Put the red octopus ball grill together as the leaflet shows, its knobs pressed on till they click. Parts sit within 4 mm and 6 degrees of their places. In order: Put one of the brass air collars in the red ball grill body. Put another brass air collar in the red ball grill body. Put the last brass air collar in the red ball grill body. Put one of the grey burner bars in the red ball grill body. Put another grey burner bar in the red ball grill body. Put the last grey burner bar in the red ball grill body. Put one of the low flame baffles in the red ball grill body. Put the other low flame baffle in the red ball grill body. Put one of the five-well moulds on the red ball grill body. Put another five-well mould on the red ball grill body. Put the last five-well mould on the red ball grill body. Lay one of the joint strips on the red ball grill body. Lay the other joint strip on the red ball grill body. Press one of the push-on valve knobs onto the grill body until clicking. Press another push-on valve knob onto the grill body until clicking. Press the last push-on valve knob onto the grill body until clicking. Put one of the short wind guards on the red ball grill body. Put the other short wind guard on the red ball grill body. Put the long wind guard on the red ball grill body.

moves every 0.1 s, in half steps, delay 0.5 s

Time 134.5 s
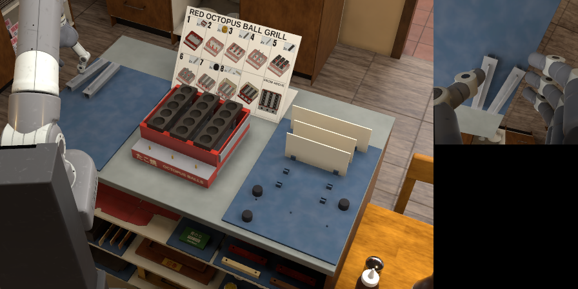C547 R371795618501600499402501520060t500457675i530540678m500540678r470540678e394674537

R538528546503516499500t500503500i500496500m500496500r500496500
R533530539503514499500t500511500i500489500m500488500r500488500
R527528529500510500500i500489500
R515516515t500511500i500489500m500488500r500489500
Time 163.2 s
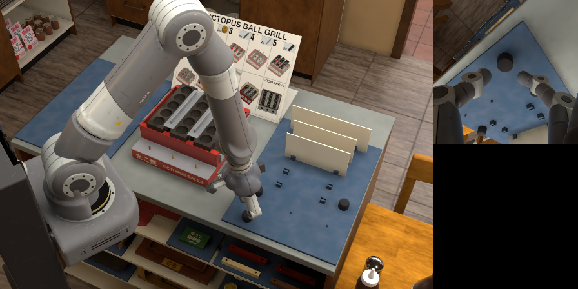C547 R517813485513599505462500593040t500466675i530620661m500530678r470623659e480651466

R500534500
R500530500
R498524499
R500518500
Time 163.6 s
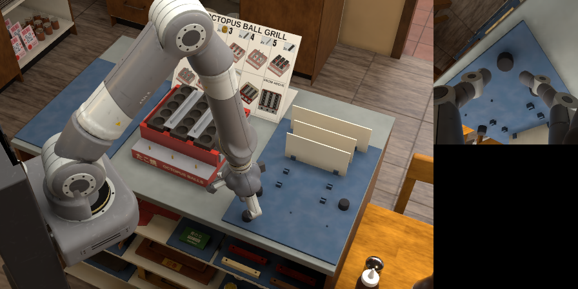C547 R517813485513599505462500593041t500466675i530625657m500531678r470625657e481651466

hold
hold
hold
Rt500504500m500495500
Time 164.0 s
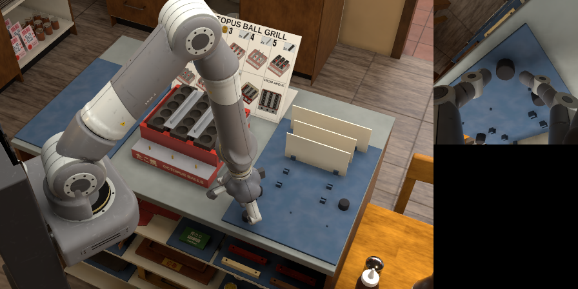C547 R517820485513599505462500593041t500466675i530625657m500531678r470625657e485657470

hold
Rm500495500
Rt500504501m500495500
Rt500504501m500495500
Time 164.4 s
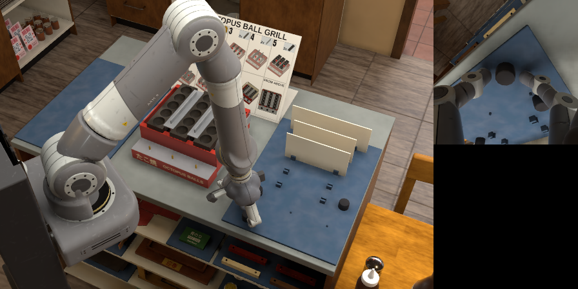C547 R517822485513599505462500593041t500466675i530625657m500531678r470625657e486658471

Rt500504500m500495500
Rt500501500m500499500
Rt500511496i500497502m500483493r500496503
Rt500522491i500494505m500467484r500493506
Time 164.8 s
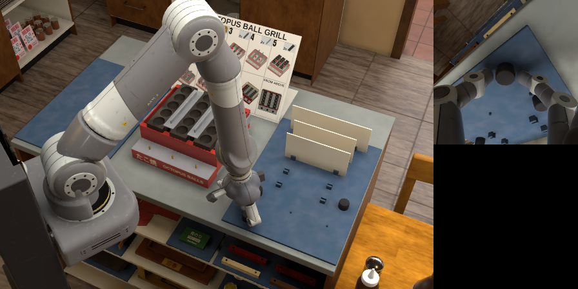C547 R517822485513599505462500593033t500470675i530625657m500526678r470625657e486658471

Rt500530486i500493506m500457476r500493506
Rt500529487i500492506r500492506
Ri500492506r500492506
Ri500492506r500492506
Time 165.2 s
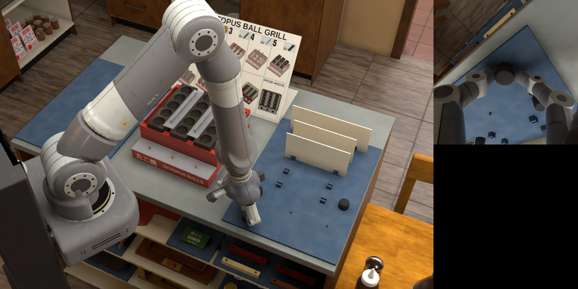C547 R517822485513599505462500593028t500472676i530625657m500523678r470625657e486658471

Ri500492505r500492505
Ri500492505r500492505
R499484502i500492505r500492505
R496454503i500492505r500492505
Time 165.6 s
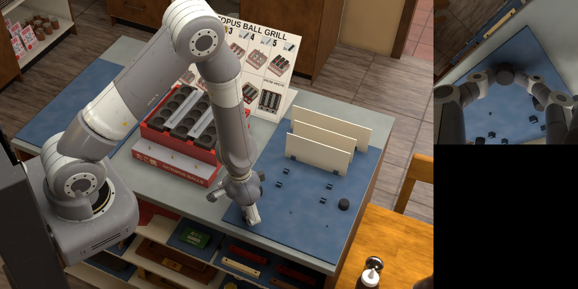C547 R517822485513599505462500593024t500474675i530616664m500521677r470616664e486658471

R492432507500496500500i500492505r500492504
R484422516499490502500
R472424530499480502500
R456432547499470502500i500499500r500497501
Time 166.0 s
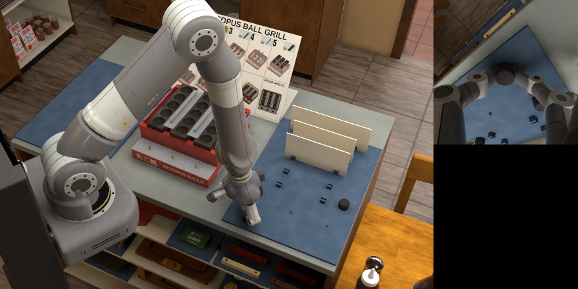C547 R517821485513599505462500593024t500474675i530606671m500521677r470605671e485657471

R439444565499460502500
R427460578499450502500
R420476586501446503500i500498500
R418486587501446503500
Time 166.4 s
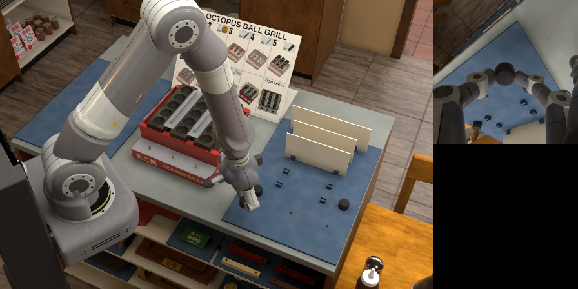C547 R515806488513599506457500590024t500474675i530598675m500521677r470597675e477648464

R423498581502450501500
R434512571502456501500
R448526556502464501500
R464540540502474501500
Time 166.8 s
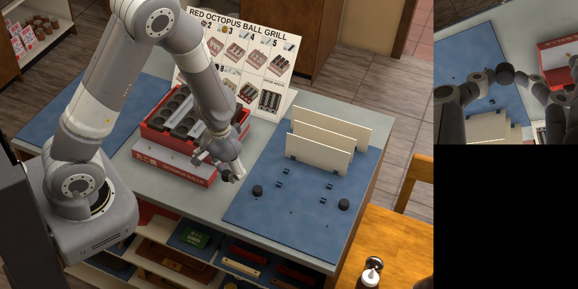C547 R498795505509599509426501567024t500474675i530597675m500521677r470595676e464639461

R475548525502484501500
R486550513
R495538504501498498500
R500518500
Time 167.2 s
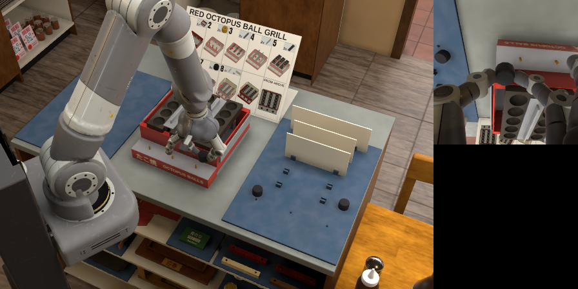C547 R484796520506599512409500541024t500474675i530595676m500521677r470595676e463640467

hold
hold
hold
R500504500501500503500
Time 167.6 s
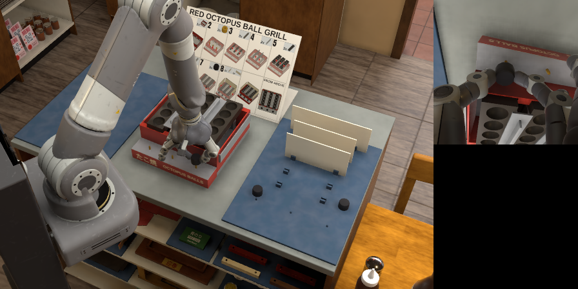C547 R479807525504599513405500531024t500474675i530595676m500521677r470595676e466647481

R499508502503500504500
R500510500
R498512499
R498512499
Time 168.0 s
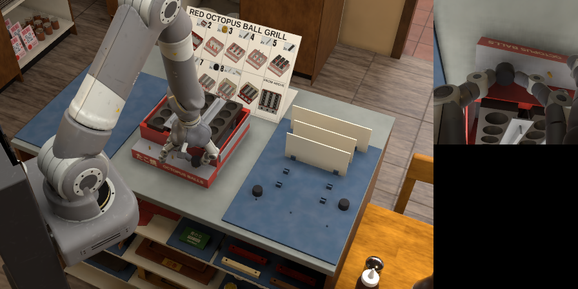C547 R479808524505599513405500531024t500474675i530595676m500521677r470595676e465647482

R500510500
hold
hold
hold
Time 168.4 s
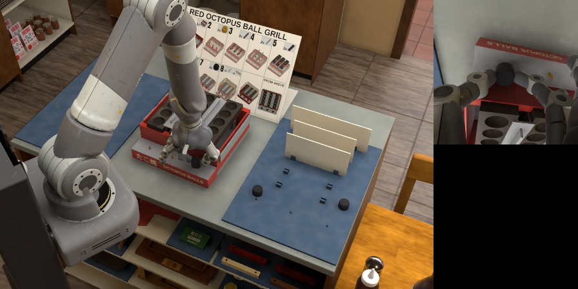C547 R479809525503599514405499531024t500474675i530595676m500521677r470595676e467648481

R500506500
R500514500
R500516500
R500516500
R500518500
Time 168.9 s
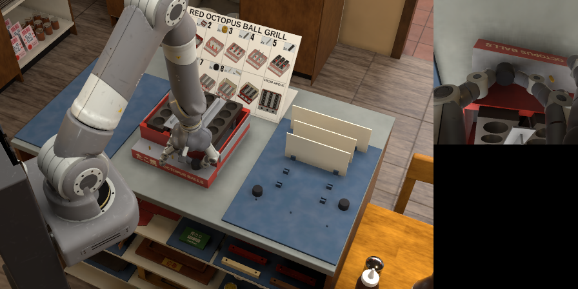C547 R479811525503599514405499531024t500474675i530595676m500521677r470595676e468649484

R500518500499500502500
R500512500
R500506500
R500498500
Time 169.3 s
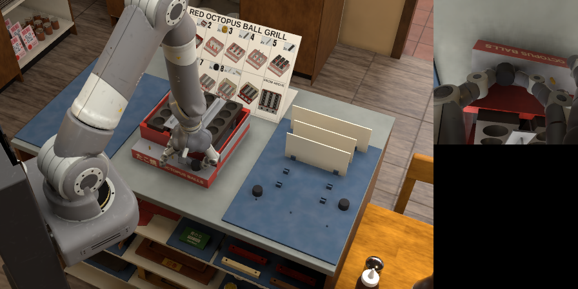C547 R479812525503599514405499531024t500475675i530595676m500521677r470595676e468650485

R500492500
R500492500
R500492500
hold
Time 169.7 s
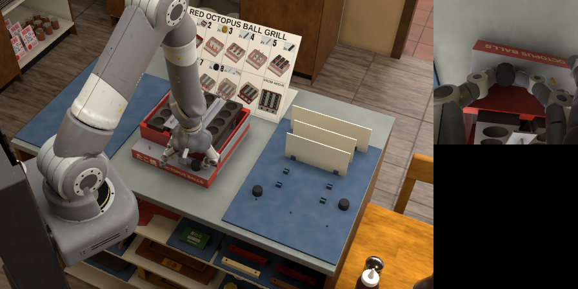C547 R479813525503599514405498531023t500475674i530595676m500521677r470595676e468651485

hold
R500494500t500515495m500477491
R500496500t500499500m500499500
Rt500499500m500501500
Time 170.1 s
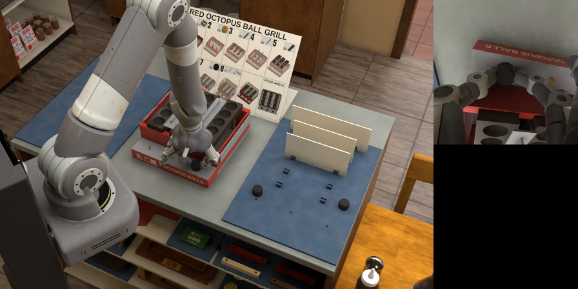C547 R479812525503599514405498531023t500475675i530595676m500521677r470595676e468650484

Rt500498500m500502500
Rt500498499m500502499
hold
Rt500498500
Rt500500501i500511495m500503500r500511494
R501486498t500497501i500520489m500506501r500517491
R506458497500502500500t500497501i500520488r500517490
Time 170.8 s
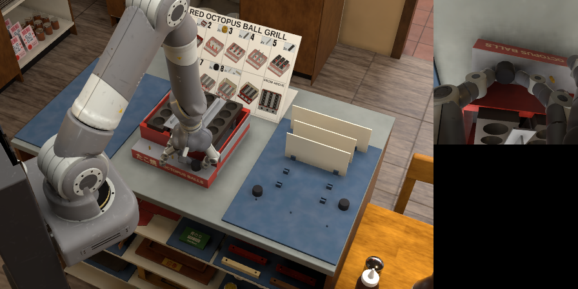C547 R479812525503599514405498531029t500472675i530595676m500524678r470595676e468650484

R521440491500512500500i500516489r500515490
R541434484497524501500i500511491r500513490e490466435
R565446477497536501500t500498500i500508494r500510492
R586462472497546501500r500507494
R598478467497552501500r500504497
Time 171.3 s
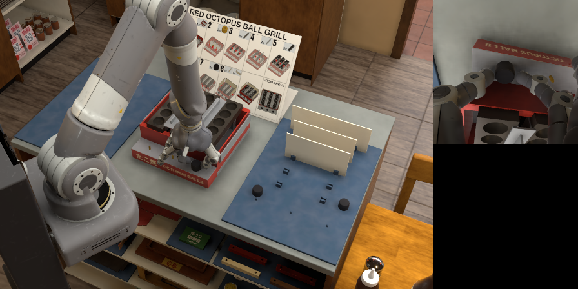C547 R479810525503599514405498531033t500470675i530605671m500527677r470604672e468649482

R602492465497556501500i500501499
R596506466498554499500
R591516468499550497500
R579528473500542496500
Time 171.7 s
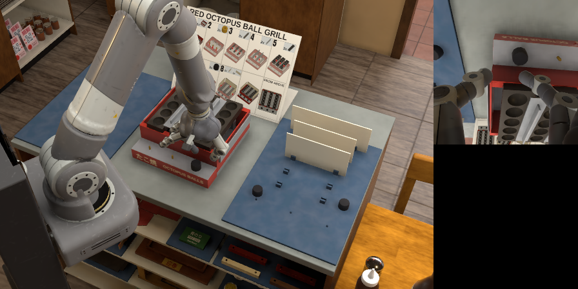C547 R488797521506599513412499547039t500468676i530622659m500530678r470621660e466642469

R560538478500532496500
R539544487501520498500
R519546495501510498500
R506536497499504497500
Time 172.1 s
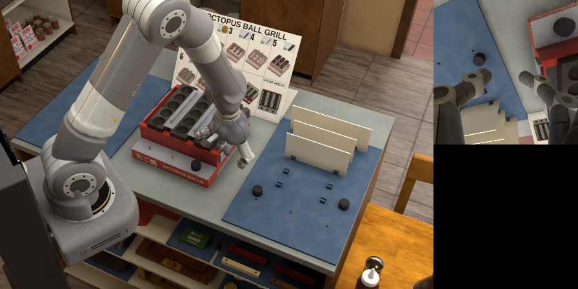C547 R510795514509599508438499579040t500467676i530624657m500530678r470625657e471644466

R500516500
R500502500
hold
hold
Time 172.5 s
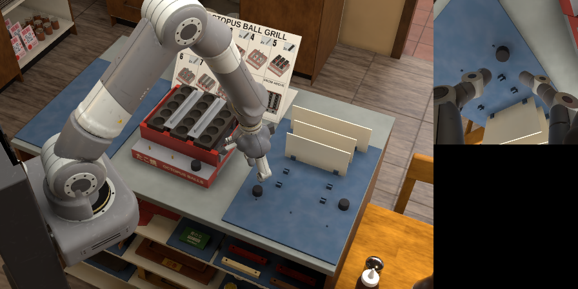C547 R524803509512599506461499592041t500467676i530625657m500530678r470625657e478650469

R500516500
R501532498
R501540498
R501538498
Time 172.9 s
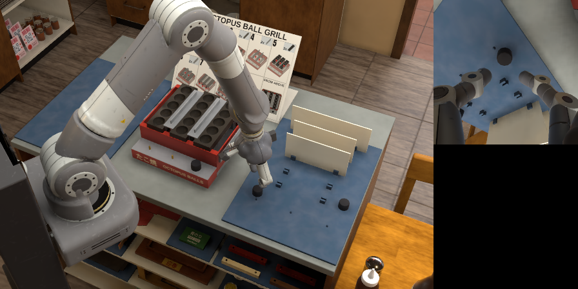C547 R525808509513599505462500593041t500467676i530625657m500530678r470625657e480653472

R499536497
R498534499
R500526500
R500518500
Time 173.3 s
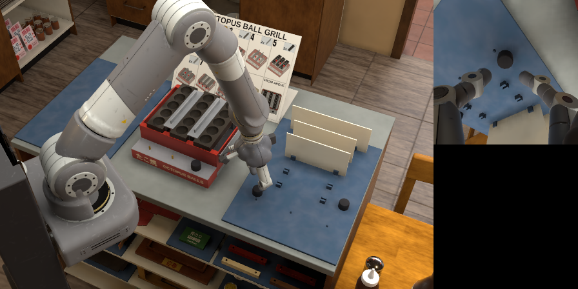C547 R526812508513599505462500593041t500467676i530625657m500530678r470625657e483657475

R500508500
hold
hold
Rt500503500m500496500
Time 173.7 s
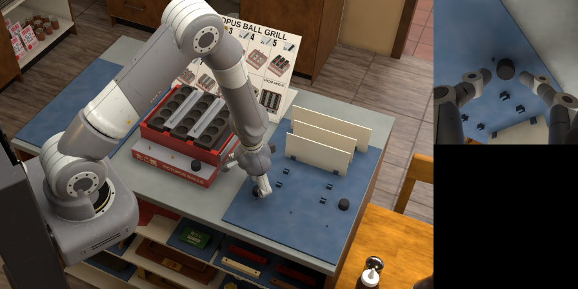C547 R526820508513599505462500593041t500467676i530625657m500530678r470625657e485661478

Rt500504500
Rt500504500m500495500
Rt500504500m500496500
Rt500504500m500496500
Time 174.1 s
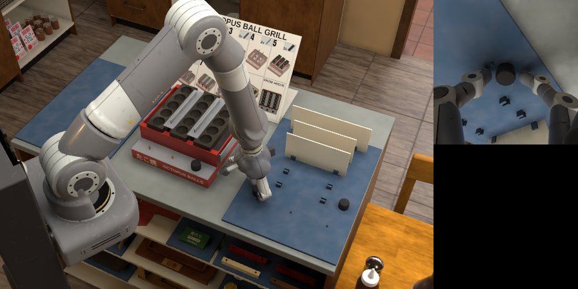C547 R526822508513599505462500593040t500467676i530625657m500530678r470625657e486663480

Rt500504500m500496500
Rt500504500m500495500
Rt500505499i500499501m500492498r500499501
Rt500516494i500494505m500475489r500494505
R500502500t500526489i500493506m500461479r500493506
Rt500528487i500493506m500458477r500493506
Rt500529487i500492506m500458477r500492506
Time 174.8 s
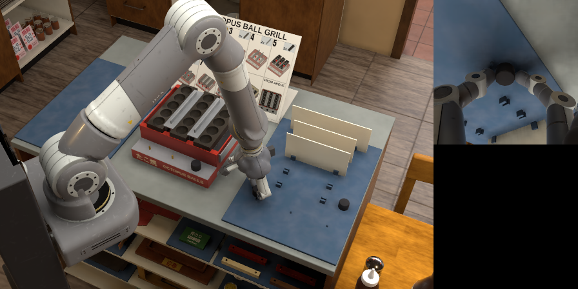C547 R526822508513599505462500593028t500473676i530625657m500524678r470625657e486663480

Ri500492506r500492506
Rt500528488i500492506r500492506
Ri500492505r500492505
R500494500i500492505r500492505
R500468500
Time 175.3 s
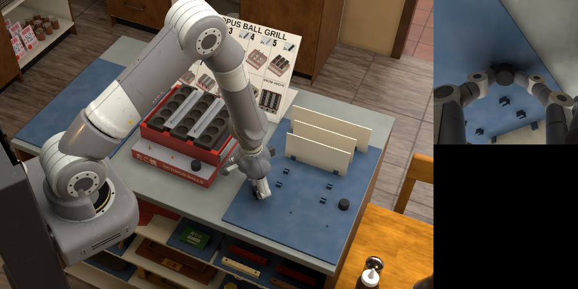C547 R526822508513599505462500593024t500475675i530618663m500521677r470618663e486663480

R497438501i500493504r500494503
R495420502500498500500
R488416505500494500500
R476418510500490500500i500497501r500496502
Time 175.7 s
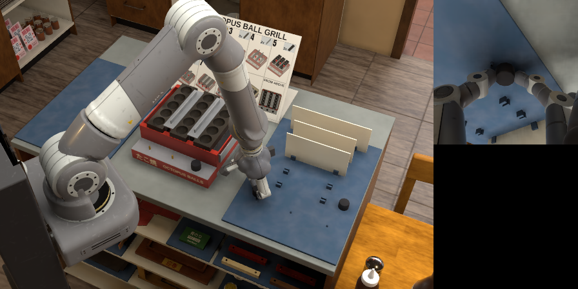C547 R526822508513599505462500593024t500475675i530608670m500521677r470607670e486663479

R459424516499484502500r500496502
R435436526499476502500i500498501r500496502
R416448536499468502500i500497501r500497501
R398468544499460502500
